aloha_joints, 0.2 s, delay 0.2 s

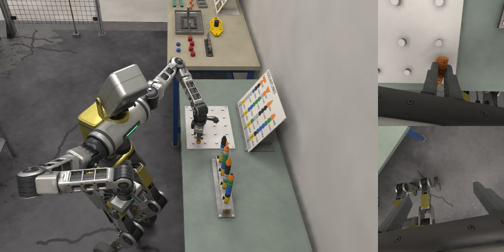R joints -10 121 30 115 -55 92 -143, 335 -315 1093, 0 0 -100, 0 -100 0, 110. L joints 85 101 -109 132 -106 72 55, 250 383 817, 0 0 -100, 35 -94 0, 12. Torso joints 371. Base. Camera 829 -810 2193, -34 63 -70, 86 50 3
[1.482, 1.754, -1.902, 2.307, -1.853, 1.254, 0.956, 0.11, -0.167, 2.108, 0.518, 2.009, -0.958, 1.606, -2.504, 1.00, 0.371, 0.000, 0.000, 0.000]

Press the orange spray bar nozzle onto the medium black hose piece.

[1.674, 1.732, -1.742, 2.332, -1.637, 1.527, 0.617, 0.00, -0.168, 2.107, 0.517, 2.012, -0.961, 1.603, -2.503, 1.00, 0.373, 0.000, 0.000, 0.000]
